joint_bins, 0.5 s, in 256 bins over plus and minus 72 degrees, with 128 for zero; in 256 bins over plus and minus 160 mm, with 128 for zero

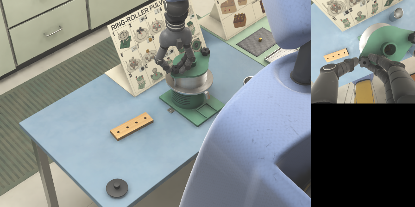R joints 105 40 -120 111 -68 3 -91, 709 -241 215, -1 -2 -100, -36 -93 2, 23, tips 0 -23 176, 15 23 178, -15 22 178. Torso joints 820. Base. Camera -312 582 1360, 57 -41 -71, -58 -82 1

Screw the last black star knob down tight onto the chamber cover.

123 131 136 126 123 128 218 13 128 128 128 128 128 128 128 128 128 128 128 128 128
